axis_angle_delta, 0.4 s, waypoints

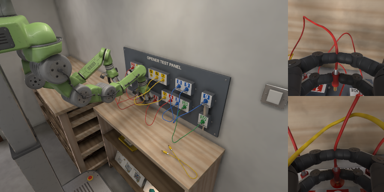R 643 -81 115, 17 -1 -99, 3 100 0, 0, tips 18 -6 129, 18 4 129, -18 12 130, -18 -11 129. L 515 99 217, 14 -10 -98, -1 99 -11, 0, tips 19 6 130, 18 -4 130, -18 -11 129, -18 11 129. Base. Camera -50 -914 805, 54 67 -51, 76 -65 -6

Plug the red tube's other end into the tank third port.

right position: 0.7 -0.1 0.1; rotation: -0.11 -0.99 0.07 0.4; thumb: 0.0 0.9 -0.6; index: 0.0 -1.4 -1.0; middle: 0.0 -1.4 -0.9; ring: 0.0 1.4 -0.9
left position: 0.0 0.0 0.0; thumb: 0.0 -0.9 -0.7; index: 0.0 1.5 -1.1; middle: 0.0 1.4 -0.9; ring: 0.0 -1.5 -0.9
base: 0.0 0.0 0.0
